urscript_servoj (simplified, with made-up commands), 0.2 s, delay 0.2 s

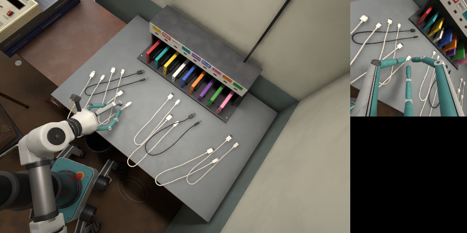R joints -27 17 -29 131 -37 -71 133, 397 -221 57, 69 -23 -68, -17 -97 15, 19, tips 0 -16 199, 14 8 199, -14 8 199. Torso joints 464. Base. Camera 180 -464 841, 32 3 -95, 33 -94 8
servoj([-0.4711, 0.3009, -0.5092, 2.2938, -0.6468, -1.2346, 2.3235])
rq_move(227)
set_thumb([0.000, -0.016, 0.199])
set_index([0.014, 0.008, 0.199])
set_middle([-0.014, 0.008, 0.199])
set_torso([0.464])
set_base([0.000, 0.000, 0.0000])

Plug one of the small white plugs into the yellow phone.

servoj([-0.4775, 0.3025, -0.5063, 2.2852, -0.6491, -1.2210, 2.3308])
rq_move(226)
set_index([0.014, 0.008, 0.200])
set_middle([-0.014, 0.008, 0.200])
set_base([0.000, 0.000, -0.0002])
